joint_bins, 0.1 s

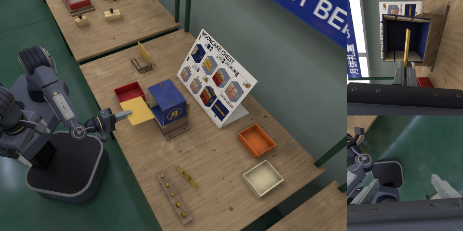R joints 11 7 18 74 -22 101 3, 406 -311 343, 0 0 -100, 0 -100 0, 110. L joints -52 70 -16 81 -88 80 45, 584 -2 137, 76 64 -13, -10 -8 -99, 3. Torso joints 493. Base. Camera 886 -587 1023, -9 56 -82, 99 17 0

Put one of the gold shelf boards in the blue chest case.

128 128 128 128 128 128 128 255 131 141 124 116 124 130 130 0 128 128 128 128
